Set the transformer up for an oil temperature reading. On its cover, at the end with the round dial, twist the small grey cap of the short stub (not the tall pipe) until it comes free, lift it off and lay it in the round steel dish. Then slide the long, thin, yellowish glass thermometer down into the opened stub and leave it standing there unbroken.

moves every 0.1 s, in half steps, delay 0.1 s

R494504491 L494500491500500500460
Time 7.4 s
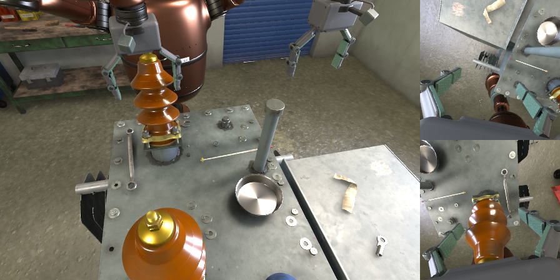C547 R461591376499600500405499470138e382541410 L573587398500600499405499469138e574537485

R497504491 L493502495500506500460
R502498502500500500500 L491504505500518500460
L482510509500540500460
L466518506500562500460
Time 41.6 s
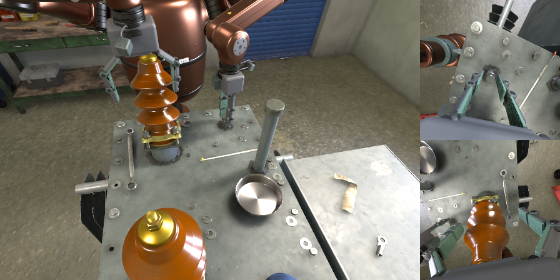C547 R460591374500600500405500470138e382541409 L515637406500600500533500406039e570546473

L500500500500620500500e511522498
L500500500500634500500
L500500500500640500500
L500500502500642500500e511524498
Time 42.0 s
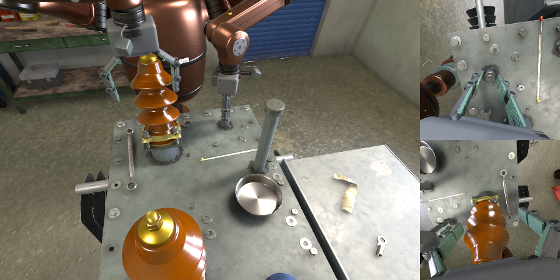C547 R460591374500600500405500470138e382541409 L515637406500600500472500404039e572550472

L500500502500644500500
L500500502500644500500e507518497
L500500500500644500500
L500500500500642500500
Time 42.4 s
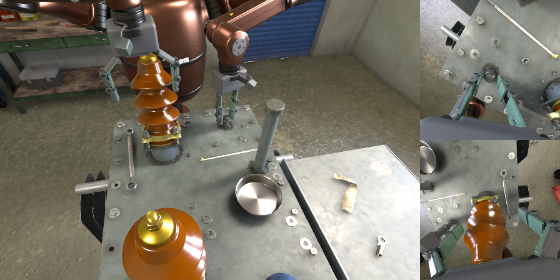C547 R460591374500600500405500470138e382541409 L515637406500600500411500454039e574554472

L500500500500642500500e507520497
L500500500500642500500
L500500500500642500500
L500500502500644500500e505520497
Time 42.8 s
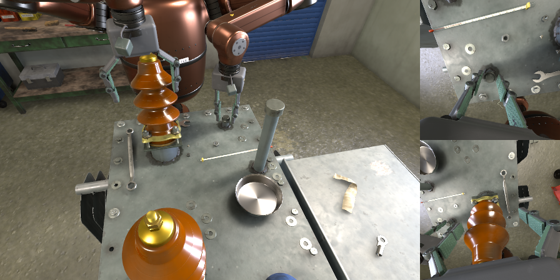C547 R460592374500600500405500470138e382541409 L515637406500600500403500523039e575557472

L500500502500644498500
L500500502500644500500
L500500500500642500500e506520499
L500500500500642500500
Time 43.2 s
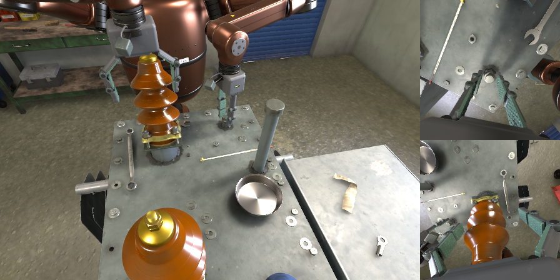C547 R460592374500600500405500470138e382541409 L515637406500600500459500591039e576561471

L500500500500642500500e504514499
L498500500500644500500
L500500502500644500500
L500500502500642500500e504518499
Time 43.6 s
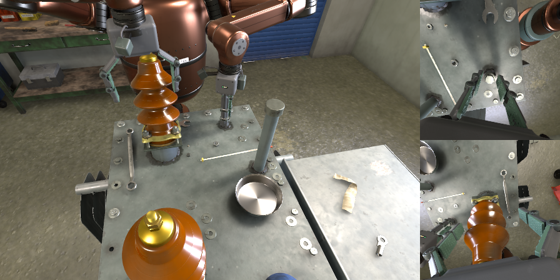C547 R460591374500600500405500470138e382541409 L515637406500600500537500593039e577564471

L500500500500642500500
L500500500500642500500
L500498500500644500500e502514498
L500500500500644500500
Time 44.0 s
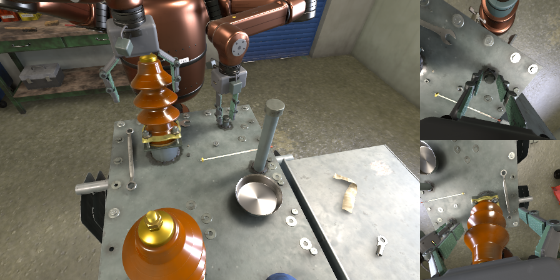C547 R460592374500600500405500470138e382541409 L515637406500600500593500537039e577567470

L500500502500640500461
L500500502500624500500e504512501
L500500502500602500500
L500500500500562502500
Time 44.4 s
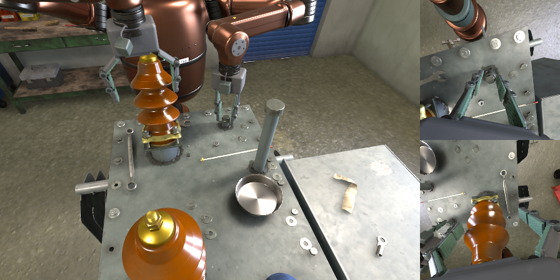C547 R460591374500600500405500470138e382541409 L515637406500600500595500468038e578570470

L498500500500524502500
L496500501500478502500
L496498501500442500500
L496498501500404500500e498486502
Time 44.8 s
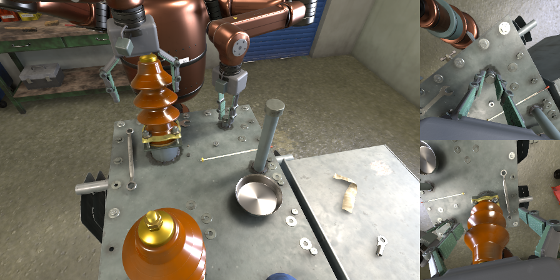C547 R460591374500600500405500470138e382541409 L516637406500600500580500440028e578570470

L498498502500378500500
L498498500500362500500
L498498500500356500500e496480501
L498498500500354500500
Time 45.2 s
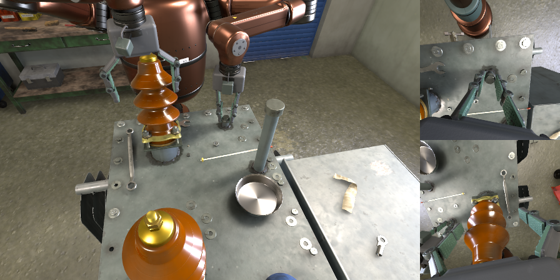C547 R460592374500600500405500470138e382541409 L515637406500600500600500495028e578568471

L498498500500354500500
L500498500500354500500e496482501
L500498500500356500500
L500498500500356500500e495476503
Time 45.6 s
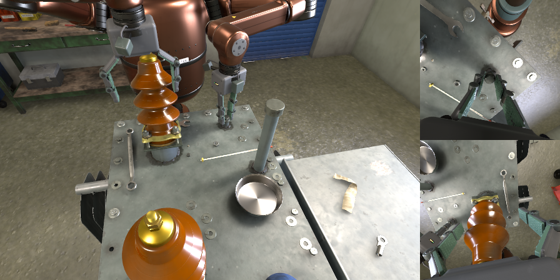C547 R460591374500600500405500470138e382541409 L515637406500600500571500570028e577566471

L500498502500354500500
L500498502500354500500
L502498502500354500500e493478503
L502496502500356500500
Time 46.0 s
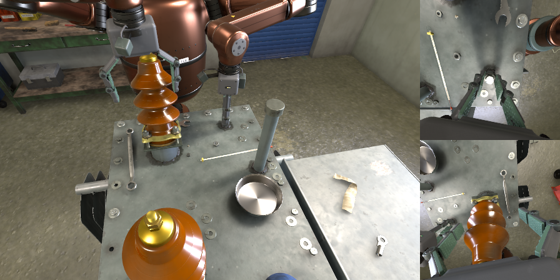C547 R460591374500600500405500470138e382541409 L515637406500600500497500600028e576562471

L501496504500354500500
L501496504500354500500
L499494504500358500500e492476501
L499494504500374500500
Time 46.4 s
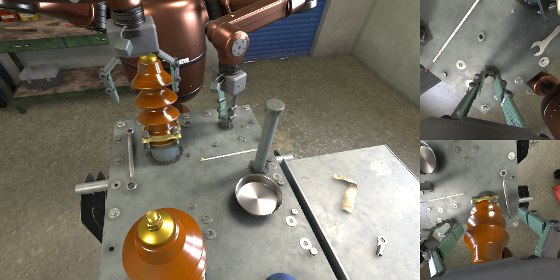C547 R460592374500600500405500470138e382541410 L515637406500600500432500573028e576559471

L499496504502396500500
L500498502502432500500
hold
L500500500500488500500
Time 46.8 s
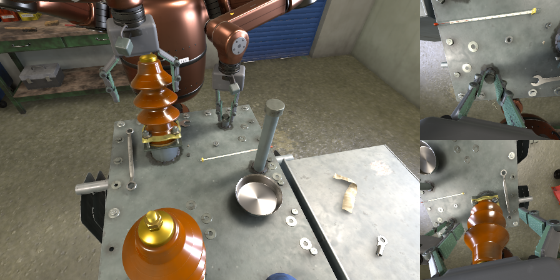C547 R460591375500600500405500470138e382541409 L515636406500600500400500508028e575556472

hold
hold
hold
L500484500
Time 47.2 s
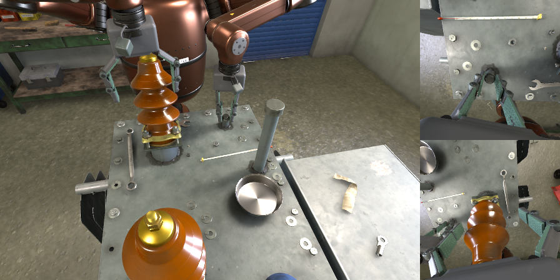C547 R460591374500600500405500470138e382541409 L515636406500600500400500503028e575556472

L500468498500504500500
L501442482501514496500
L500428464501530492500e465468478
L503430427505556485500
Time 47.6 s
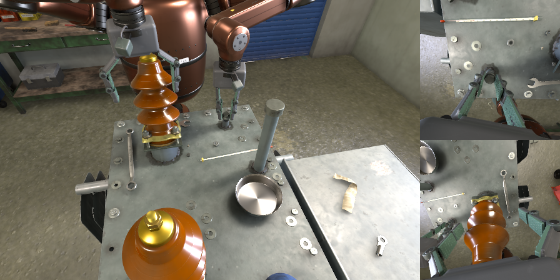C547 R460592374500600500405500470138e382541409 L515633406500600500400500505028e574555472

L504444399510578479500
L505458379512594478500
L504468371514600476500
L506474371514602476500e388516411
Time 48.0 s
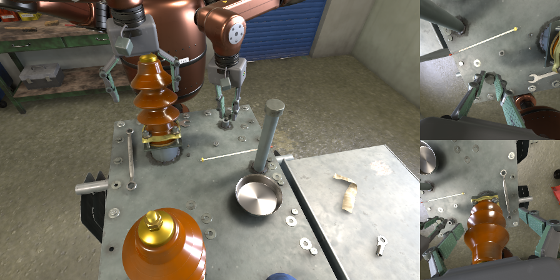C547 R460591374500600500405500470138e382541410 L516622391510599503409508542028e563552461

L508476372516602476500e380518418
L512480372518602477500e377522428
L516484373518602477500e374532431
L524494374518602479500e376538442
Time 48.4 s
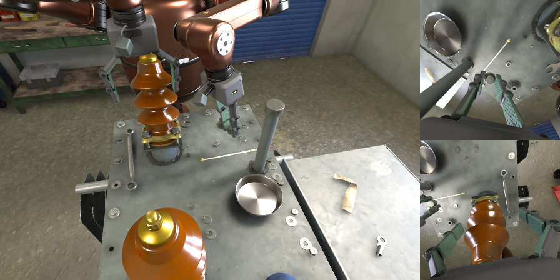C547 R460591374500600500405500470138e382541410 L517618370523597503448510585028e543556447

L532500376516604480500
L543508380511606484500
L553518383506606487500
L562534391500600488500
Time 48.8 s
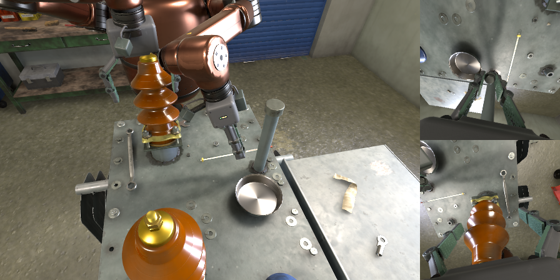C547 R460592374500600500405500470138e382541410 L521618350533594497504502600028e523563439

L562548401498590489500
L549556427495568493500
L532552455495544495500
L516534478
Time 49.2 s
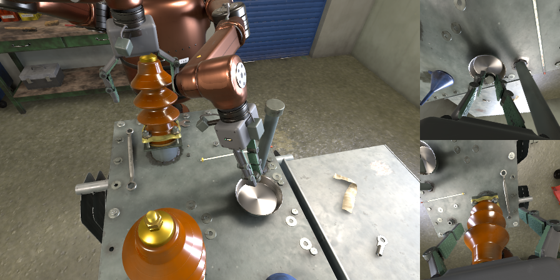C547 R460592374500600500405500470138e382541409 L529623335532593482549499587028e517572436

L508518491
hold
hold
hold
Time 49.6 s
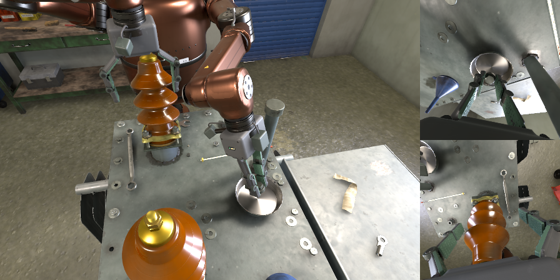C547 R460591374500600500405500470138e382541409 L532629331531592476561500580028e521574436

hold
hold
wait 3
L500512502
L498526500
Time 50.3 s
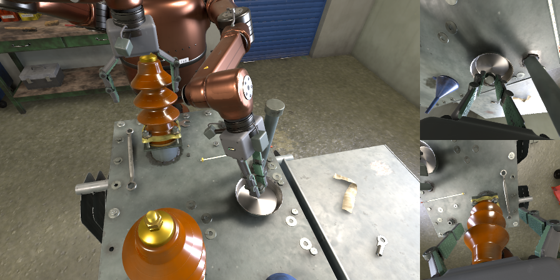C547 R460592374500600500405500470138e382541409 L532629331531592476561500580028e521574436

L498542500500502500500
L498548500e500518498
Re500500500 L498544500e502516498
L500534500500500500517
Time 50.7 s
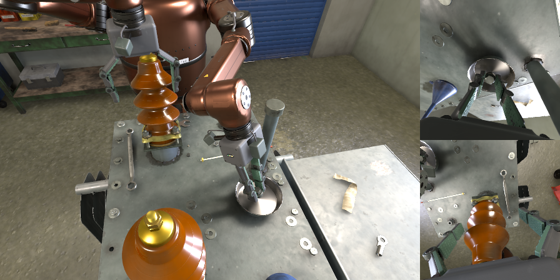C547 R460591374500600500405500470138e382541410 L531635331531592476561500579028e522577436

L500518500
hold
L500504502
hold
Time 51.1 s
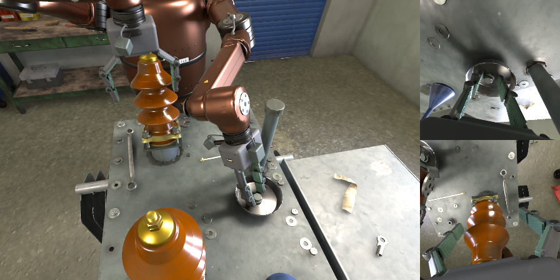C547 R460591375500600500405500470138e382541410 L531639331531592476561500579042e522578436

hold
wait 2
L500488502
L500470502502500500490
L493436507502494500490
